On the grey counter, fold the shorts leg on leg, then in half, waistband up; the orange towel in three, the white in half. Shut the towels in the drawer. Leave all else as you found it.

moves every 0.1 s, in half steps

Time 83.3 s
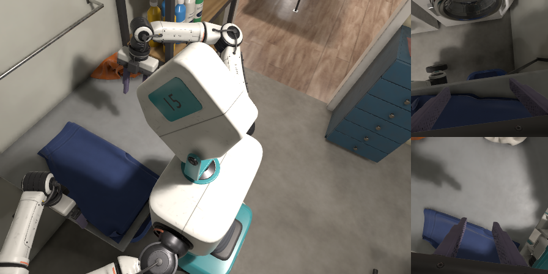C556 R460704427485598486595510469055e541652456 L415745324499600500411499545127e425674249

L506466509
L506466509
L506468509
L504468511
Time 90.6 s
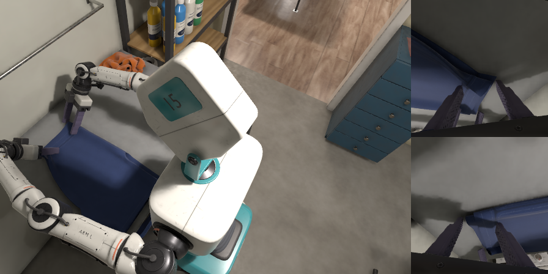C556 R390753417465583457565488425070e483688420 L377753389515583554401512509071e425691306

hold
R502502501e490504483
Re490504480
hold
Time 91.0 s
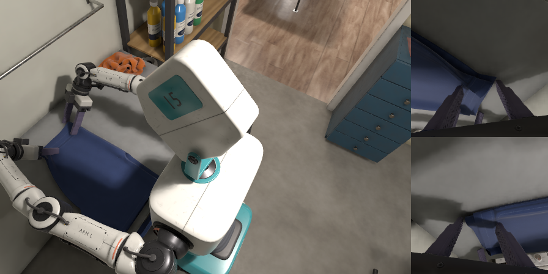C556 R390753417465583456565488425070e482689418 L377753389515583554401512509070e425690307

R500502500500500500500 L500504500
hold
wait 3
R498502499
R498504499 L500506500
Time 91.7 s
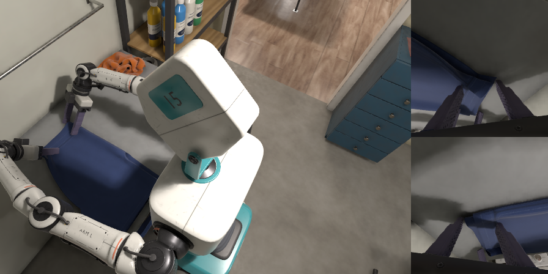C556 R390753417465583457565488425070e482689418 L377753389515583554401512509070e425690307

R500504497
L502506501500498500497
R500506497
R501506496500500500494 L500506500500500497492
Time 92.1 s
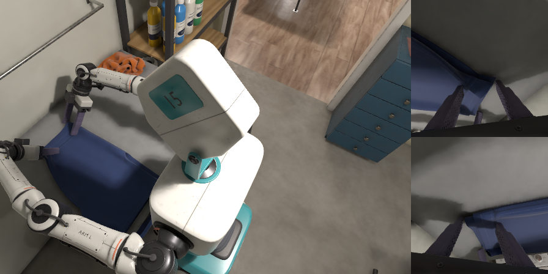C556 R390753417465583457565488425070e483689418 L377753390514583554401511508067e425690305

L502506501
L502508501
hold
R500506497498498499497
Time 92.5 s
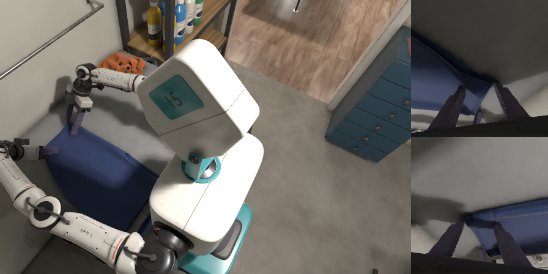C556 R390753416465583457565489425064e484690421 L377753390514583554401512508062e426690307

hold
R500506497500500497496 L501506498498500499495
L503506500
R501506496498500499494 L506508499498500499490
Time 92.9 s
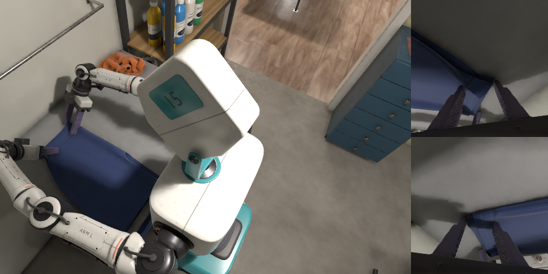C556 R390754416465583457565488425057e482689417 L377753390514583554401512508063e425690306

R503506492 L507506498
R505504494500498500494 L507506498500500497490
R506504492 L508506499
R505504494498500499494 L508506499500500500492
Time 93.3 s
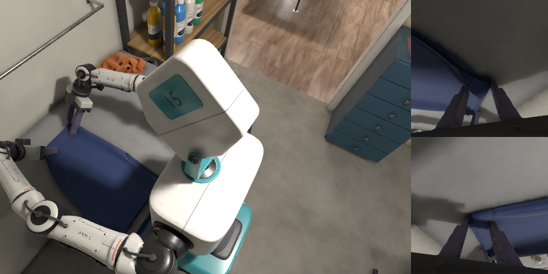C556 R390754416465584457565489425045e485690423 L378753390514583554401512508047e424691304

R506504492 L508506499
R505504494500500500494 L508506499498502499494
R504506495 L508506499
R502506497498500499494 L507506500500500497494
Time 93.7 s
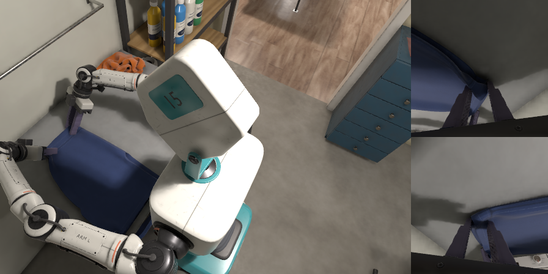C556 R391754414465583457565488425034e487691426 L379754389514583554401511509034e424691301

R504506495 L507506500
R504506495500500500494 L507506500500500500494
R504506495 L507506500
R504506498500500500493 L506506499498500499494
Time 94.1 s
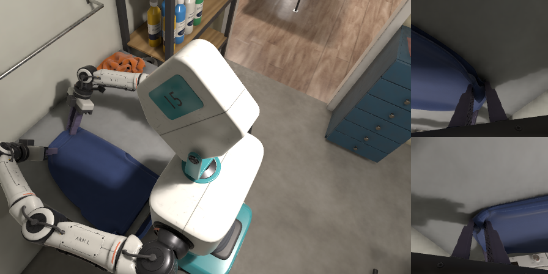C556 R392754413465583457565488425022e489692428 L381754389514583554401512508022e423692299

R504506498 L507506500
R504508498501500498494 L507508500500500500493
R505508496 L507508500
R504508498501500498495 L506508499498500499495
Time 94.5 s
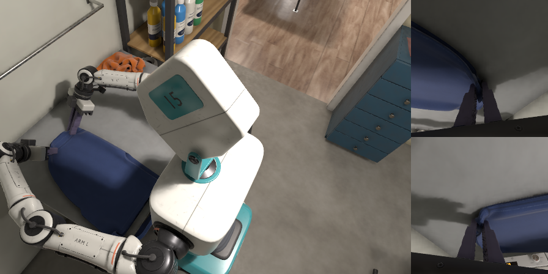C556 R393754412465583457565488425012e490692429 L382754390514583555401512508012e423692298

R504508498 L507508498
R504508498 L505508496
R505510496 L505508496
R505510496 L507510498
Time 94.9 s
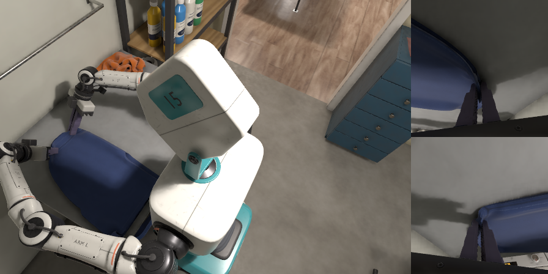C556 R393753411465583457565488425007e491692431 L383754390514583554401512508008e422692297

hold
hold
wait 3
R504508501 L503510500
hold
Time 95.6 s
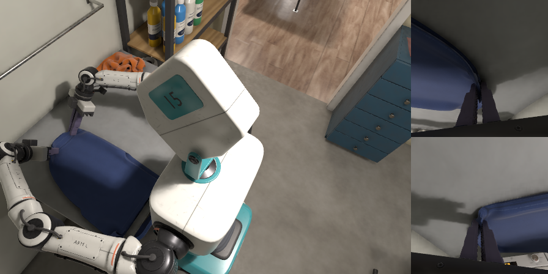C556 R394753411465583457565488425007e492692432 L383754390514583554401512508008e422692296

R502510501
hold
hold
R502504501 L503506500497502500500
